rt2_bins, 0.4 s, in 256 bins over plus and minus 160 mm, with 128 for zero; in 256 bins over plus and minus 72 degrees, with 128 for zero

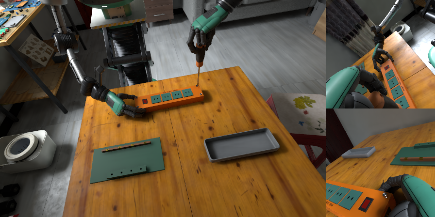R 468 48 704, -20 81 -55, 97 24 0, 68, tips 15 6 124, 24 90 125, 6 88 125, -10 43 56, -22 42 51. L 426 315 901, 3 -4 -100, -10 99 -4, 24, tips 14 -27 124, 23 -65 125, 6 -67 126, -10 -43 56, -21 -38 54. Base. Camera 961 143 1237, -64 0 -77, 13 99 -10

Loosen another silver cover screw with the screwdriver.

0 128 128 128 128 128 128 113 128 128 128 128 128 128 128 128 128 128 128 128 128 128 128 131 129 129 127 128 44 230 128 128 128 128 128 128 128 128 128 128 128 128 128 128 128 128 128 128
